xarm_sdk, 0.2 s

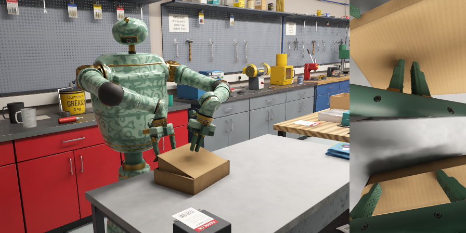R 323 -28 104, 21 3 -98, -18 98 0, 100. L 447 31 134, -22 -24 -95, 31 90 -30, 13. Base. Camera 1384 -855 525, -75 63 -19, 65 76 -4
right.set_servo_cartesian([323.0, -28.0, 103.9, -179.7, 12.2, -169.8])
right.set_gripper_position(774)
left.set_servo_cartesian([447.0, 31.2, 133.6, -162.5, -6.9, 159.0])
left.set_gripper_position(100)
base.move(0.0, 0.0, 0.0)

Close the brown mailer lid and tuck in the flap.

right.set_servo_cartesian([322.2, -23.6, 103.5, -179.7, 12.2, -169.8])
left.set_servo_cartesian([454.6, 37.8, 135.9, -158.4, -2.4, 152.6])
left.set_gripper_position(155)
base.move(0.0, -0.1, 0.0)
